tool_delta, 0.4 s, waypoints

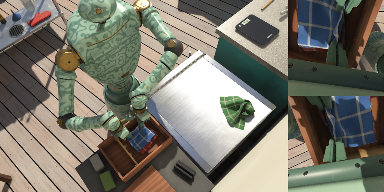R -198 1122 388, 29 96 0, 62 -19 -76, 4. L -134 1123 444, -5 96 -28, -62 19 76, 3. Base. Camera 1177, -9 87 48, 99 10 0

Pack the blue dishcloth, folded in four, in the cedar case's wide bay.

R501501496506500501515 L501498496494500499515 B500500500
